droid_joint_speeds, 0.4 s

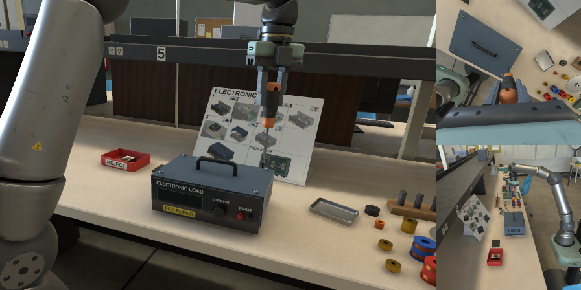R joints 23 16 -16 72 4 92 -72, 448 -283 297, 0 0 -100, 56 -83 0, 31. Torso joints 442. Base. Camera -194 -362 388, 91 28 -30, 31 -95 6

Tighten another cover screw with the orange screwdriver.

[0.17, 0.21, 0.31, -0.33, -0.06, 0.11, -1.77, 0.80, 0.000, 0.000, 0.000, 0.000]
